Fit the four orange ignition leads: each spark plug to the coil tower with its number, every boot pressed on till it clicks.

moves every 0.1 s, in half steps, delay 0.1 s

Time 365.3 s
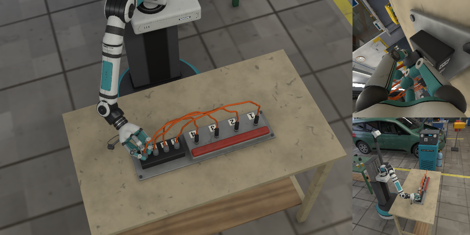C557 R438935486563540433568512572012t500482650i480507593m500511640r489508643l475491607e417833592

Rt500494499m503503500r500502498
Rt500489499m505505500r496506500
Rt500489500m505505500
Rt500487500m505505500r496506500
Rt500488499m505505499r496506499
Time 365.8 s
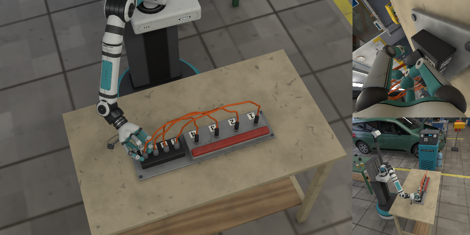C557 R437935486563540433568512572028t500470649i480507593m506516640r486513643l475492608e417833592

Rt500498498m508507503r498507502
Rt500507497m506503504r499505503
Rt500510497m503498503r501502503
Rm503494502r501501502
Rm505492501r501500501
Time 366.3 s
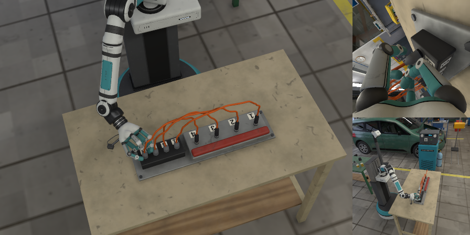C557 R438935486563540433568512572033t500473646i480507593m510519643r484519646l474492608e417833592

Rt500501500m507493502
Rm508497503
R499500504m510503504r501501501
R492496509m512510505
R484492517m508510504
R476486530t500499501m505510502
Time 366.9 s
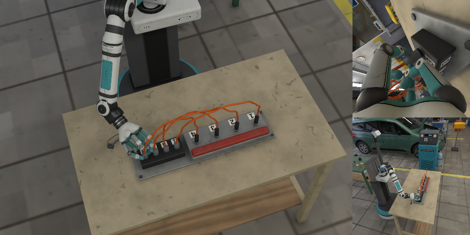C557 R437934487563540433568512572033t500474646i480507593m515518647r485520647l474491608e416831593

R468478537t500498501m501509500r500500499
R461464541505500505500t500498501m497506498
R459450545512500511500m496498498
R458434547519498518500t500501500m498494499
R458424547524498523500t500501500m499493500r500500501
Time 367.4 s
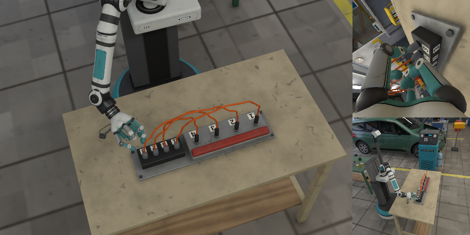C557 R427926497561547436568511572039t500472647i480507593m515526646r486520646l474491608e414818603

R456418546528500526500
R458422547528500526500
R461438541520500520500
R467458534512500513500
R480480520
